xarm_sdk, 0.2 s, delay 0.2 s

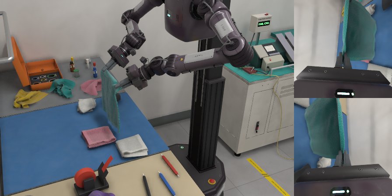R 489 -40 1049, 82 21 -53, 54 0 84, 4. L 490 152 1049, 78 -38 -50, -54 0 -84, 4. Base. Camera 909 1388 1744, -36 -79 -50, -91 41 -1
right.set_servo_cartesian([489.1, -40.0, 1049.3, 122.1, -6.4, 100.5])
right.set_gripper_position(29)
left.set_servo_cartesian([490.3, 152.3, 1048.9, -120.6, -11.7, -108.9])
left.set_gripper_position(28)
base.move(0.0, 0.0, 0.0)

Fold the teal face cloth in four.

right.set_servo_cartesian([457.9, -44.6, 999.4, 130.3, -7.9, 99.0])
right.set_gripper_position(0)
left.set_servo_cartesian([460.3, 149.9, 999.1, -128.9, -14.4, -107.1])
left.set_gripper_position(0)
base.move(0.0, 0.1, 0.0)
